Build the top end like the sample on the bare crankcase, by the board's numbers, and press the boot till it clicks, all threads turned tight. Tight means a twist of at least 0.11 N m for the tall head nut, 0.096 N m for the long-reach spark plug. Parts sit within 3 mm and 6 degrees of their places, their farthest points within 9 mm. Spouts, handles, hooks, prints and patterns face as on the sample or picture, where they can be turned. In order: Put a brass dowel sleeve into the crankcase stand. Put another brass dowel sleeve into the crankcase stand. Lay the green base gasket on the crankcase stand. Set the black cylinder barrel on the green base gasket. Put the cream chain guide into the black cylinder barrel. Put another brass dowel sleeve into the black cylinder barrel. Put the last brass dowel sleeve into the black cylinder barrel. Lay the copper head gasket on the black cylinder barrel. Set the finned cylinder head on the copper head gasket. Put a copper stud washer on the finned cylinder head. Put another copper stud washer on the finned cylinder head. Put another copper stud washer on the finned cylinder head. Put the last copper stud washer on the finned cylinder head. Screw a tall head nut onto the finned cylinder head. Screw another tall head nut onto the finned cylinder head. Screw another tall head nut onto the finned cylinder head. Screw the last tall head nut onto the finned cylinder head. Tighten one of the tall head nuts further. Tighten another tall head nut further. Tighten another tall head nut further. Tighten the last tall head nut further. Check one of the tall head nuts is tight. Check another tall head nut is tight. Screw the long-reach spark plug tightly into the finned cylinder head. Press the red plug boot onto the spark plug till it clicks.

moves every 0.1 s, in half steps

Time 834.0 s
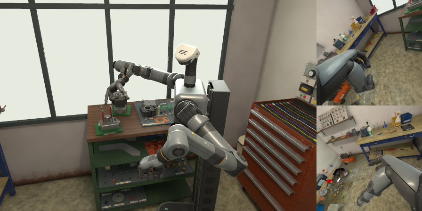C525 R448631543528557423405525484071t517487622i529605624m506544575r487540567e484630662 L496668435500600500597500475010t518472607i526435609m506456575r487460567e587667459

R485490514453510488500e532568530
R482490521453512488500e536570529
R479490531453514488500e543566529
R476488540451518488500
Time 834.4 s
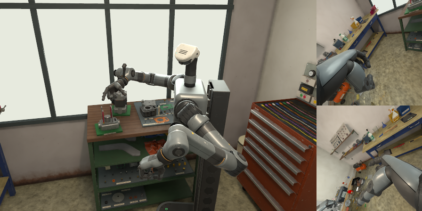C525 R443628548523524406405528484071t517487622i529605624m506544575r487540567e492645669 L496668435500600500597500475010t518472607i526435609m506456575r487460567e587667459

R475486548451520489500
R474490559453522490500
R472492569453526490500
R471494579452528492500
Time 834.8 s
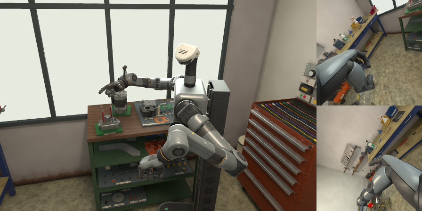C525 R436624562506488401405531491071t517487622i529605624m506544575r487540567e505656675 L496668435500600500597500475010t518472607i526435609m506456575r487460567e587667459

R474498588454530493500
R477502598456532493500
R481506605456534493500e586526519
R487510612458536494500e587516517
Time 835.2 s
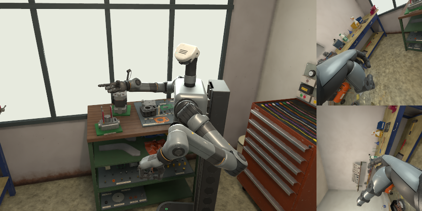C525 R430623584481457411406535503071t517487622i529605624m506544575r487540567e522665679 L496668435500600500597500475010t518472607i526435609m506456575r487460567e587667459

R494514616461540495500e588512513
R501518621463540498500e589508512
R509520622466540499500e587502506
R517522622468542500500e587494505
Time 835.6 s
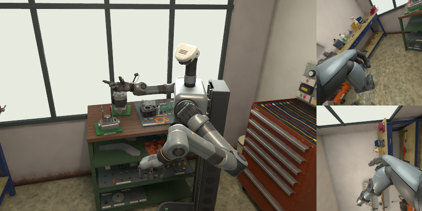C525 R430627612457438435411540522071t517487622i529605624m506544575r487540567e542666682 L496668435500600500597500475010t518472607i526435609m506456575r487460567e587667459

R526524621470544500500e585484504
R537524620474544502500e582478501
R545524615476542502500e578472499
R552522609480542504500e573468496
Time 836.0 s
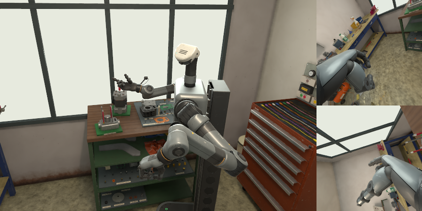C525 R437631635442429461419545539071t517487622i529605624m506544575r487540567e560661683 L496668435500600500597500475010t518472607i526435609m506456575r487460567e587667459

R560518603482542504500e570460494
R566516599482542504500e563454494
R572510611468544506500e560454491
R577504651431544516500e560474480
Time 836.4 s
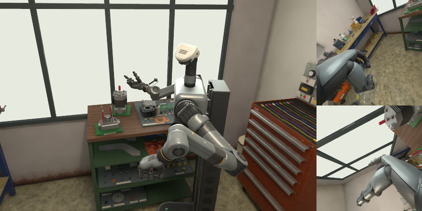C525 R451635660436424493433551555071t517487622i529605624m506544575r487540567e575651681 L496668435500600500597500475010t518472607i526435609m506456575r487460567e587667459

R574506678395538534500e551504473
R569516674382532548500e539528471
R566526658383528557500e528530474
R568536642389530565500e522526478
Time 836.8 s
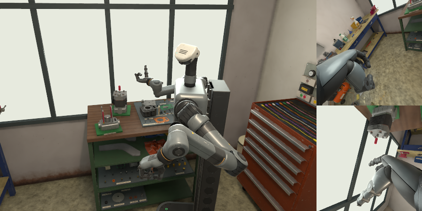C525 R470639703472439574422559520071t517487622i529605624m506544575r487540567e585653675 L496668435500600500597500475010t518472607i526435609m506456575r487460567e587667459

R573540627396534570500e519520481
R576540606404536571500e516512484
R573542589410538571500e515510486
R571542571416540573500e515508486
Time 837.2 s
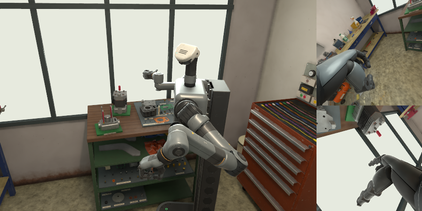C525 R487650725515499599404523514071t517487622i529605624m506544575r487540567e589656671 L496668435500600500597500475010t518472607i526435609m506456575r487460567e587667459

R566540554423542571500e515506486
R560538540430542569500e515504486
R554536527436542565500e513502487
R548532514439544561500e512500489
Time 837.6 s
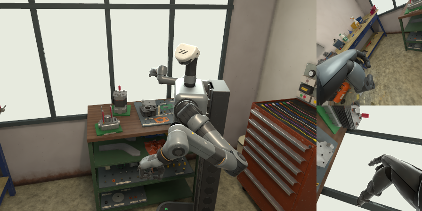C525 R499660732528552581408492538071t517487622i529605624m506544575r487540567e593657668 L496668435500600500597500475010t518472607i526435609m506456575r487460567e587667459

R544526507442544558500e513502487
R538522500447544556500e513502487
R534518495451542551500e513500487
R530510491453540545500e513500487
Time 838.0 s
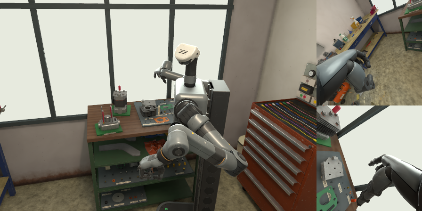C525 R508666730517591538435481574071t517487622i529605624m506544575r487540567e596657665 L496668435500600500597500475010t518472607i526435609m506456575r487460567e587667459

R529504489457536540500e511502487
R531500490460534535500e511504487
R538494494468526527500e512506485
R545488499473518518500
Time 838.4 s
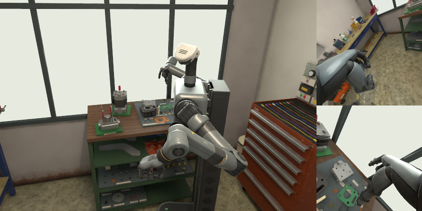C525 R515666728499600509458491590071t517487622i529605624m506544575r487540567e599658662 L496668435500600500597500475010t518472607i526435609m506456575r487460567e587667459

R552486501480508510500
R556486504487498502500e506516483
R551488505492492497500e503518486
R543490504497490497500e502516488
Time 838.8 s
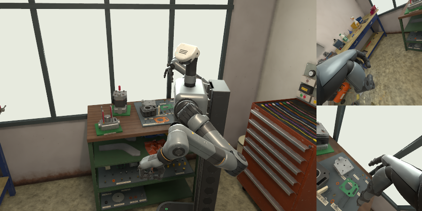C525 R526663728497600500456499590071t517487622i529605624m506544575r487540567e600662658 L496668435500600500597500475010t518472607i526435609m506456575r487460567e587667459

R537494504499490496500e501512490
R531496502499490496500e501510492
R525496502499492496500e500508494
R518496502501494498500e499506496
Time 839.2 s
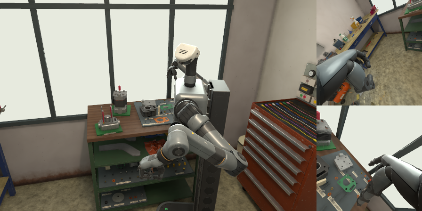C525 R533662728499600500450500587071t517487622i529605624m506544575r487540567e600664656 L496668435500600500597500475010t518472607i526435609m506456575r487460567e587667459

R515498501501496498500e501504496
R513500500501496498500e501504496
hold
hold
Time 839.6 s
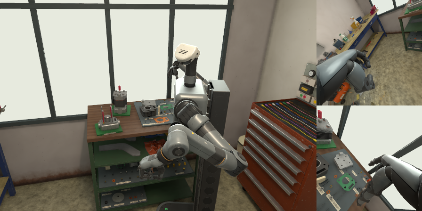C525 R535662729500600500448500586071t517487622i529605624m506544575r487540567e600665655 L496668435500600500597500475010t518472607i526435609m506456575r487460567e587667459

hold
hold
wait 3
R497512509t500505501i499490501
R492528523t500510502i499485501
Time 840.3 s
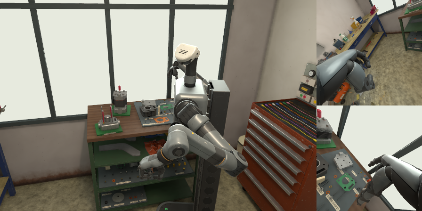C525 R534663729500600500448500586068t517488622i529602624m506544575r487540567e600665656 L496668435500600500597500475010t518472607i526435609m506456575r487460567e587667459

R489552543t500510501i499485497
R486574561t500511500i499487490
R484588573t500511494i499487485
R482596578t500513488i499489488
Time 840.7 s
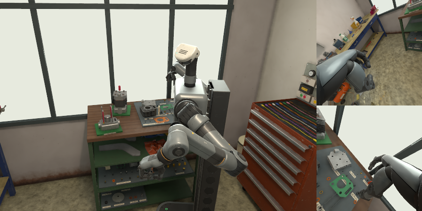C525 R531677741500600500448500586043t517503623i527581615m506544575r487540567e597668658 L496668435500600500597500475010t518472607i526435609m506456575r487460567e587667459

R479598580t500512485i499490494
R480598578t500511489i499490499
R482598578t500511495i499489500
R482598576t500510499i500495500
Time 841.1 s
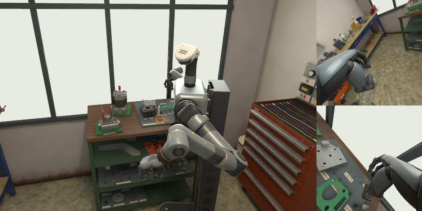C525 R527701760500600499448501586019t517520608i526566609m506544575r487540567e588671664 L496668435500600500597500475010t518472607i526435609m506456575r487460567e587667459

R481598574502498501500t500509500
R482600572t501502499i500496498m500500499r500500499
R485592562503500499500t500497500i500498500r500501500
R489580549t500501499r500500501
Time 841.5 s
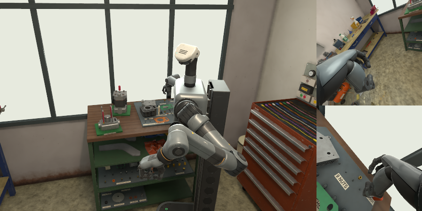C525 R523722774500600499448501585014t518523608i525564609m506544574r487541566e574673672 L496668435500600500597500475010t518472607i526435609m506456575r487460567e587667459

R494554530t499503500r500500501
R496532511t500505500m500500501
R499516504t500504499i499496498m500500499r500500499
R499508502t501509496i499490495m500500497r500500497
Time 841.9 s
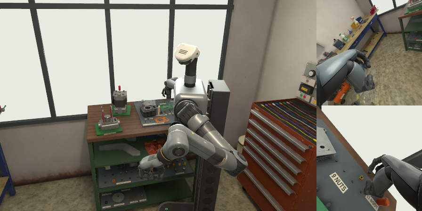C525 R522728777500600500448500585008t517528607i525562608m506544574r487540567e568674674 L496668435500600500597500475010t518472607i526435609m506456575r487460567e587667459

Rt500500499i500499500m500500501r500500499
Rt500499501i501504502m500500502r500500501
Rm500500502
Rr500500501
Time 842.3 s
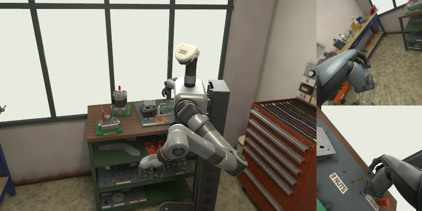C525 R522728777500600500448500585008t517529607i525563609m506544575r487540567e568674674 L496668435500600500597500475010t518472607i526435609m506456575r487460567e587667459

R501502498
R493512496
R487524495
R487530495
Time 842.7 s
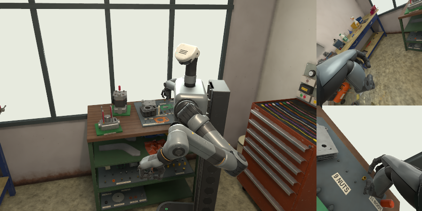C525 R521732776500600500448500585008t517529608i525564609m506544575r487540567e567675673 L496668435500600500597500475010t518472607i526435609m506456575r487460567e587667459

R492530497
R496522499
R500514500
R500508500
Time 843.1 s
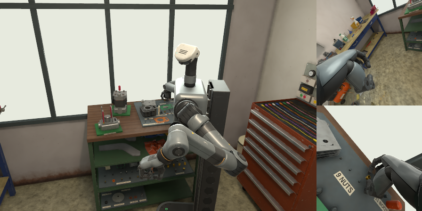C525 R520736776500600500448500585008t517529608i525564609m506544575r487540567e565676673 L496668435500600500597500475010t518472607i526435609m506456575r487460567e587667459

hold
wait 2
Rt500505500i500495500
R501500498
Ri500495500
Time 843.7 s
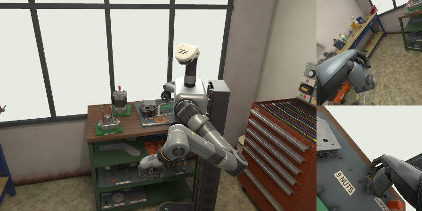C525 R520737776500600500448500585005t517531608i525561609m506544575r487540567e565676673 L496668435500600500597500475010t518472607i526435609m506456575r487460567e587667459

Rt500502500i500495500
Rt500502500i500495500
Rt500499499i500499499
Rt501502498i500498497m500500497r500500498
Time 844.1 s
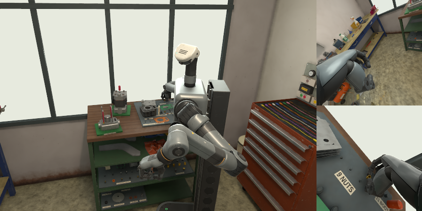C525 R520737776500600500448500585000t517533608i525557610m506544575r487540567e565676673 L496668435500600500597500475010t518472607i526435609m506456575r487460567e587667459

Rt501504497i500496496r500500497
Ri500496498m500500497
Rt501505498i500495498m500500497r500500497
Rt501505499m500500497r500500497
